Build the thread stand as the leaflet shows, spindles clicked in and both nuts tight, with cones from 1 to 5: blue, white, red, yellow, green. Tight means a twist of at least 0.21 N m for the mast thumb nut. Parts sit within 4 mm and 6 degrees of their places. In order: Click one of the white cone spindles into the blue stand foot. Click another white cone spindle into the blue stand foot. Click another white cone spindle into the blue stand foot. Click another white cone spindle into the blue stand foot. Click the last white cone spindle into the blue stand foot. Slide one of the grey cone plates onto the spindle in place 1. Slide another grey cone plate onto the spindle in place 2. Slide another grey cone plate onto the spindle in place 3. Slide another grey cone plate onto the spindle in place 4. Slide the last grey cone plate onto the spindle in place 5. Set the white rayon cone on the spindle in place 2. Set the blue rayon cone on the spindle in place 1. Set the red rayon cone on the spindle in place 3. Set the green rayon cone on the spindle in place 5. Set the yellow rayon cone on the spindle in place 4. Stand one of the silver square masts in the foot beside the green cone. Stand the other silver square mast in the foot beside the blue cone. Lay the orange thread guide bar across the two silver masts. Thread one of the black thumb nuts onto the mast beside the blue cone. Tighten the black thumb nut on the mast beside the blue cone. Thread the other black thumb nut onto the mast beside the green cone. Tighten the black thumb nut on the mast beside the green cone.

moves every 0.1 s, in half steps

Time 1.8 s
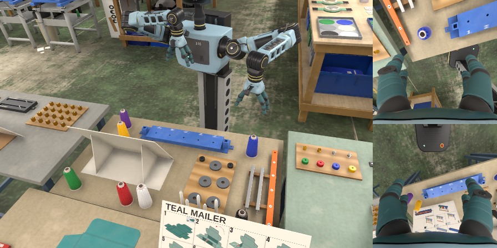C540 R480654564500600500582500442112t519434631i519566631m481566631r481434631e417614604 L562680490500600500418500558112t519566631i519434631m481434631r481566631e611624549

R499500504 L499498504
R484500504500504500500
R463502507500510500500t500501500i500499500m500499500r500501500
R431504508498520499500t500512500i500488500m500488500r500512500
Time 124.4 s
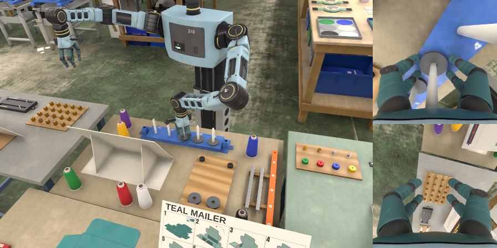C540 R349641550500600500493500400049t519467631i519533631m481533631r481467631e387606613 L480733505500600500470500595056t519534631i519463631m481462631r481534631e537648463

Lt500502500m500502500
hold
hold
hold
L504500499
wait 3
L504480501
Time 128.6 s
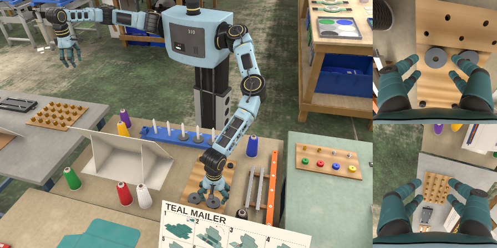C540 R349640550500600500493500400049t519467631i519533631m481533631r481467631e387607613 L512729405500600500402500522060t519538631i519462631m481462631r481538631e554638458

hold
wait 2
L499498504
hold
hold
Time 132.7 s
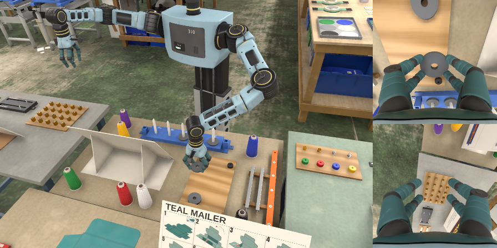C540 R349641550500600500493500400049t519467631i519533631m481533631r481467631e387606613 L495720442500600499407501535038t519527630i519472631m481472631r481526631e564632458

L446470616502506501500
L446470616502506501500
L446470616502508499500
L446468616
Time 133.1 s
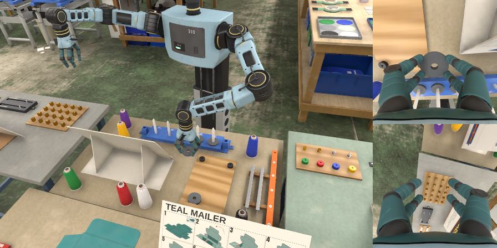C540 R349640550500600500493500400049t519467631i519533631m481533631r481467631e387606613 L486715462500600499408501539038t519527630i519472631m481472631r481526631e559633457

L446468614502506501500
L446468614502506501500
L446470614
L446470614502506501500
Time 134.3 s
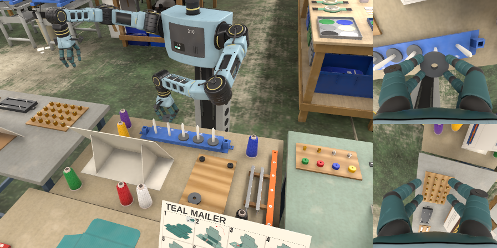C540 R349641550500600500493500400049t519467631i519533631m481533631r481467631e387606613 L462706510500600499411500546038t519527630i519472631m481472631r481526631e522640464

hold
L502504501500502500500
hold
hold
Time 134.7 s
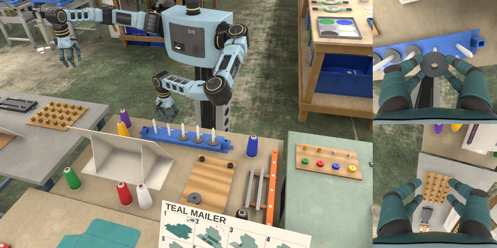C540 R349641550500600500493500400049t519467631i519533631m481533631r481467631e387606613 L461707510500600500412500547038t519527630i519472631m481472631r481526631e521641464

hold
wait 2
L505500497
hold
hold
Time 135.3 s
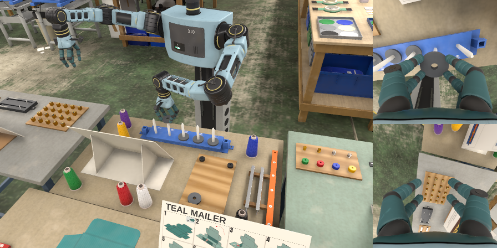C540 R349641550500600500493500400049t519467631i519533631m481533631r481467631e387606613 L462707510500600500412500547038t519527630i519472631m481472631r481526631e522641464

hold
L502502501
L501508502
L501516502
L501524502
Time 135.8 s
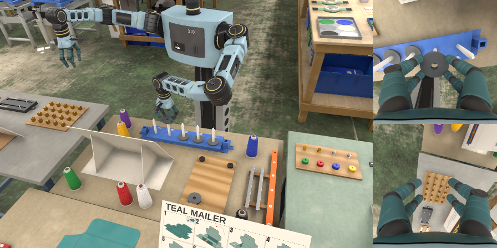C540 R349641550500600500493500400049t519467631i519533631m481533631r481467631e387606613 L461709510500600499412501547038t519527630i519472631m481472631r481526631e521641465

L502538501
L502552501
L502568501
L502580501
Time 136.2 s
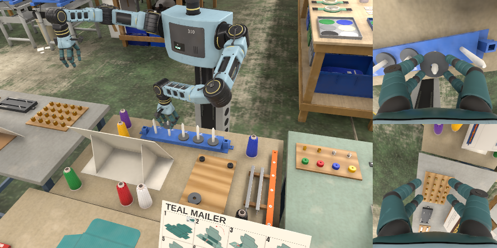C540 R349641550500600500493500400049t519467631i519533631m481533631r481467631e387606613 L461718510501600500412501547038t519527630i519472631m481472631r481526631e521645466

L502580501
L504574501
L504558501
L502540501t500491498i500514497m500514497r500487497
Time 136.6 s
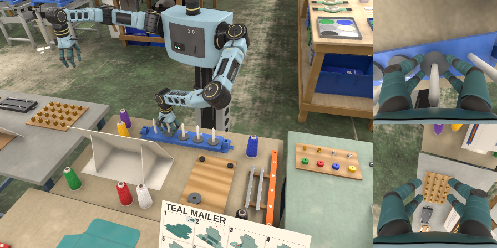C540 R349641550500600500493500400049t519467631i519533631m481533631r481467631e387606613 L461731510501600500412501547038t519527630i519472631m481472631r481526631e521650470

L502520501t500497499i500505499m500505499r500495499
Lt500501500i500499500m500499500r500501500
Lt500503500i500497500m500497500r500503500
Lt500505500i500495500m500495500r500505500
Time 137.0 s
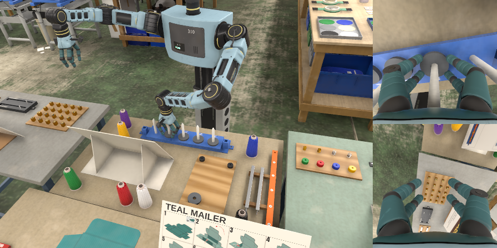C540 R349641550500600500493500400049t519467631i519533631m481533631r481467631e387606613 L461732510500600500412500547043t519529630i519469631m481470631r481528631e521651471

Lt500508500i500492500m500492500r500509500
Li500494500m500494500
Li500497500m500497500r500505500
hold
hold
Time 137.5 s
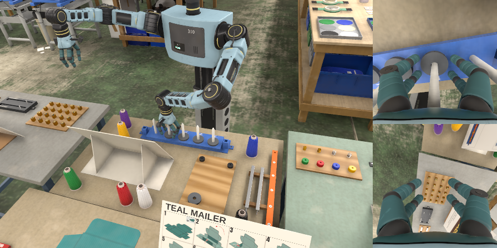C540 R349641550500600500493500400049t519467631i519533631m481533631r481467631e387606613 L461732510500600500412500547056t519536630i519464631m481464631r481536631e521651471

L504478501
L504454501
L502426501
L502408501
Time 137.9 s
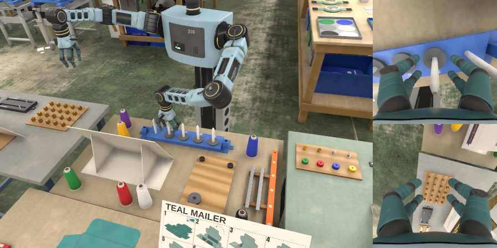C540 R349641550500600500493500400049t519467631i519533631m481533631r481467631e387606613 L461724510500600500412500547056t519536630i519464631m481464631r481536631e521649469

L503400495500498500500
L506402487t500502500i500498500m500498500r500502500
L511420466500494500500
L519440439501490498500
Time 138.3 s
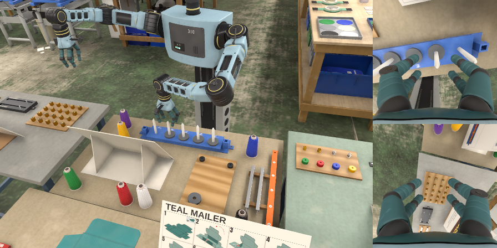C540 R348641550500600500493500400049t519467631i519533631m481533631r481467631e387606613 L462708507499600499411499545059t519538630i519462631m481463631r481537631e523642464

L532468411501486498500
L546490392501484498500
L558506385500482500500
L567512383500482500500
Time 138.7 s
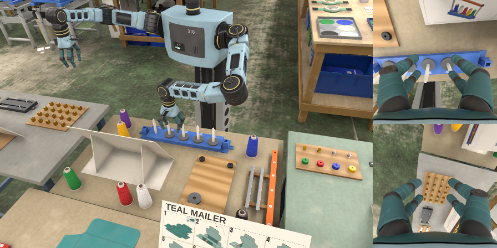C540 R349641550500600500493500400049t519467631i519533631m481533631r481467631e387606613 L469706489499600500407499536060t519538630i519462631m481463631r481537631e536637458

L572518387500482500500
L575520390500484500500
L579524393498484499500
L580526395498486499500
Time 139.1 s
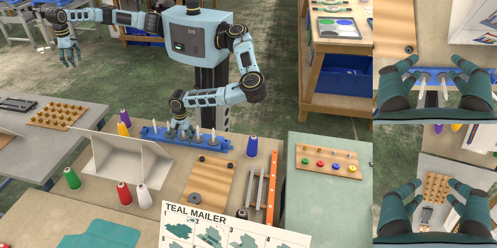C540 R349641550500600500493500400049t519467631i519533631m481533631r481467631e387606613 L482710470499600500404499527060t519538630i519462631m481462631r481537631e553634457

L583528398498486499500
L584528405500488500500
L574524416500490500500
L561520436500492500500
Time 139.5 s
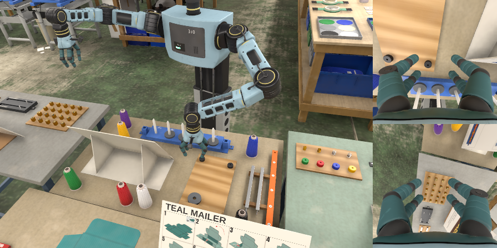C540 R349640550500600500493500400049t519467631i519533631m481533631r481467631e387606613 L495715453499600501402499520060t519538630i519462631m481462631r481537631e566632458

L538512460
L519506482
L507500496498498499500
hold
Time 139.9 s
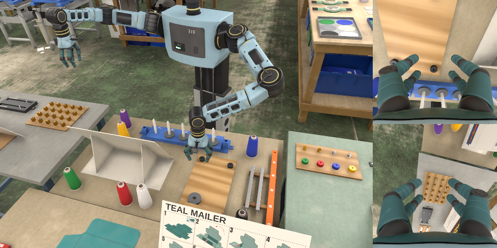C540 R349640550500600500493500400049t519467631i519533631m481533631r481467631e387606613 L499716450499600500402499518060t519538630i519462631m481462631r481537631e570632459

hold
B501501499
B505507489
B513519472
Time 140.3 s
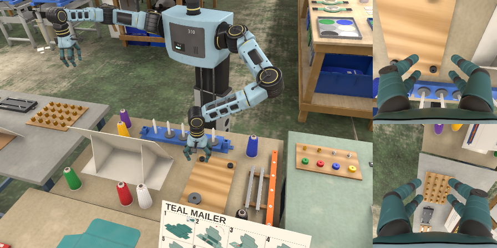C540 R349641552500600500491500400049t519467631i519533631m481533631r481467631e387606613 L497716449500600500402500520060t519538630i519462631m481462631r481537631e569632458

B522530454
L504504493 B528537444
B529538443
B525533450
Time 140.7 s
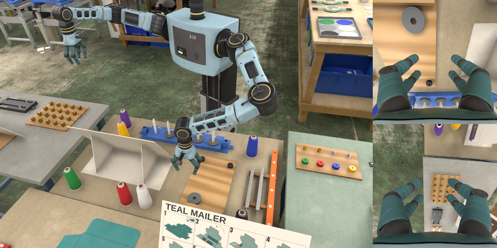C540 R354640557500600500476500403049t519467631i519533631m481533631r481467631e400606614 L484717433499600500406499534060t519538630i519462631m481462631r481537631e557632434

B517523465
hold
hold
hold
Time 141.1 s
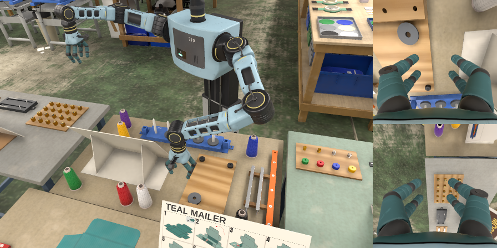C540 R355640560500600500471500404049t519467631i519533631m481533631r481467631e406607614 L480716430500600500408500539060t519538630i519462631m481462631r481537631e551632424

hold
hold
hold
hold
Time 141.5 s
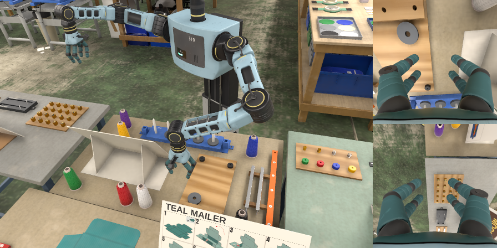C540 R354641559500600500471500404049t519467631i519533631m481533631r481467631e405606614 L480716430500600500408500538060t519538630i519462631m481462631r481537631e550632424

hold
hold
hold
hold
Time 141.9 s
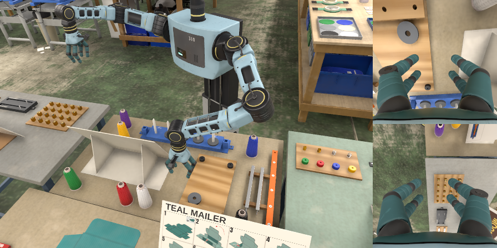C540 R355640560500600500471500404049t519467631i519533631m481533631r481467631e405606614 L480716430500600500408500538060t519538630i519462631m481462631r481537631e551632424

hold
L512506480
L525510461500498500500
L540518436500496500500
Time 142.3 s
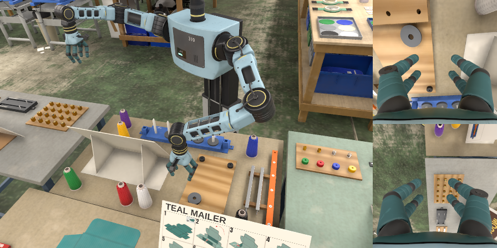C540 R354641560500600500471500404049t519467631i519533631m481533631r481467631e405606614 L482717426500600500408500538060t519538630i519462631m481462631r481537631e552632424

L550524422500494500500
L552530421500494500500
L548532428
L537534448498496499500
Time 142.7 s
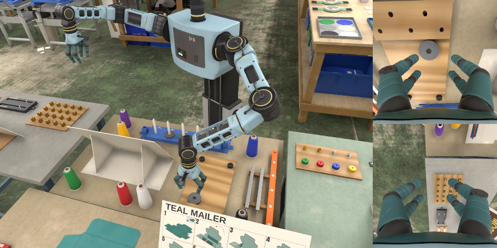C540 R355640560500600500471500404049t519467631i519533631m481533631r481467631e405606614 L490722413500600501406500535060t519538630i519462631m481462631r481537631e556631425

L523534467
L512532485
L505524495
L504516501
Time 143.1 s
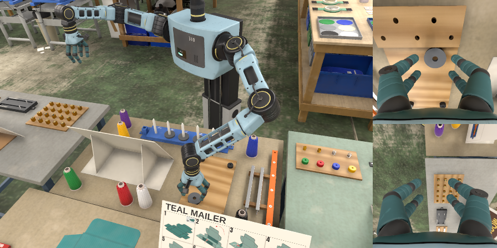C540 R354640560500600500471500404049t519467631i519533631m481533631r481467631e405606614 L492728410500600500406500534060t519538630i519462631m481462631r481537631e556633425

hold
hold
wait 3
L500498500
L499498502
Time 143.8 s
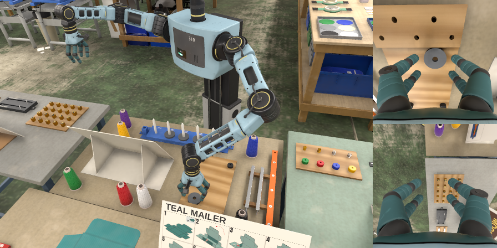C540 R354640560500600500471500404049t519467631i519533631m481533631r481467631e405606614 L492728410500600500406500534060t519538630i519462631m481462631r481537631e556633425

hold
hold
hold
L502512501
L502524501
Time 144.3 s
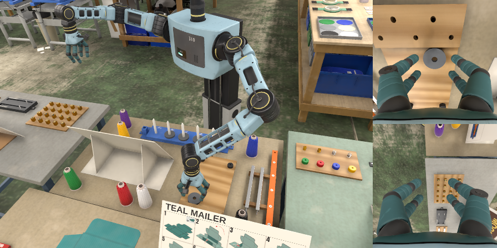C540 R355640560500600500471500404049t519467631i519533631m481533631r481467631e405606614 L492729410500600500406500534060t519538630i519462631m481462631r481537631e556634426

L503538503
L503542503
L501538502
L502528501t500495500i500505500m500505500r500495500
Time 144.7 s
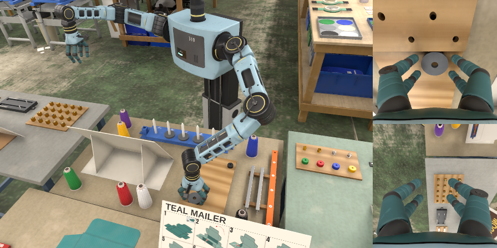C540 R354640560500600500471500404049t519467631i519533631m481533631r481467631e405606614 L492736411500600500406500534060t519538630i519462631m481463631r481537631e553637426

hold
L502506501t500495500i500505500m500505500r500495500
Lt500495500i500505500m500505500r500495500
Li500505500m500505500r500495500
